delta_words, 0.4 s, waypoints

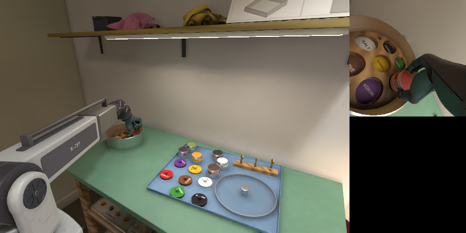R -240 524 1048, 22 98 -4, 20 -1 98, 44, tips 16 15 122, 24 75 123, 6 73 123, -8 29 64, -17 31 56. Base. Camera 586, -1 38 93, 100 3 0

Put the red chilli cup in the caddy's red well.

R down 16 close 15t500520495i500492499m500486496r500499498l501500501 B500500500
